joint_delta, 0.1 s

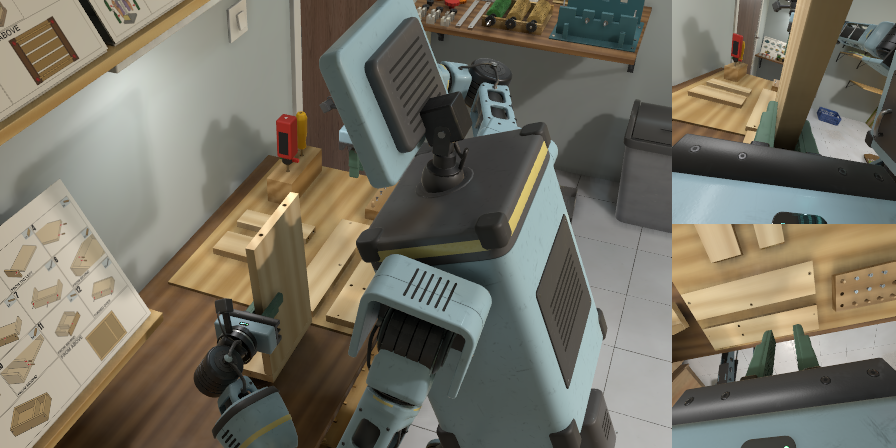R joints 125 77 -89 123 -81 98 -133, 389 -366 237, 0 1 -100, 0 -100 -1, 24. L joints 32 27 -14 118 -70 66 -57, 392 74 197, 0 -100 0, -100 0 6, 18. Torso joints 437. Base. Camera -205 1207 1281, 31 -75 -58, -92 -38 0

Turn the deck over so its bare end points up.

R452549480477446456422500 L484489502480505509436482
